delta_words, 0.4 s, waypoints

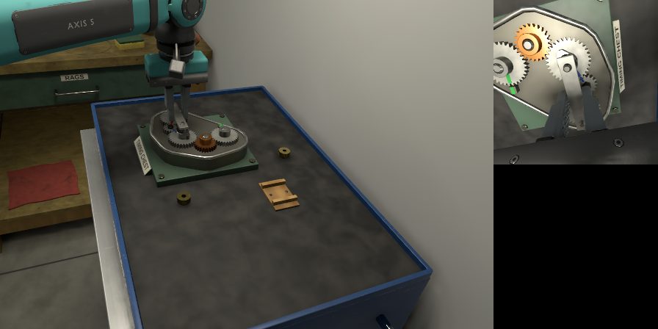R -106 419 721, 0 100 0, -93 0 -37, 17. Camera 1467, 5 60 80, 100 -8 0

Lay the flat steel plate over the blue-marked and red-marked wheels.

R down 11 away 1 close 16
